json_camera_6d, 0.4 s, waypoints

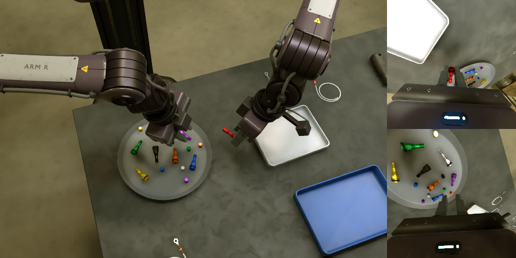R -22 7 845, 32 34 88, 38 -90 21, 20. L 107 21 859, -34 51 79, -54 58 -61, 15. Base. Camera 824, 1 -48 -88
{"right": {"position": [-0.022, 0.007, 0.845], "rotation": [-0.867, -0.268, 0.419, 0.380, -0.901, 0.211], "gripper": 0.020}, "left": {"position": [0.107, 0.021, 0.859], "rotation": [0.767, 0.637, -0.076, -0.543, 0.581, -0.606], "gripper": 0.015}, "base": [0.000, 0.000, 0.000]}

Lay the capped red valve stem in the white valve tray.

{"right": {"position": [0.003, 0.019, 0.864], "rotation": [-0.974, 0.213, -0.082, -0.227, -0.859, 0.459], "gripper": 0.020}, "left": {"position": [0.190, 0.043, 0.860], "rotation": [0.399, 0.832, -0.386, -0.915, 0.338, -0.220], "gripper": 0.000}, "base": [0.000, 0.000, 0.000]}
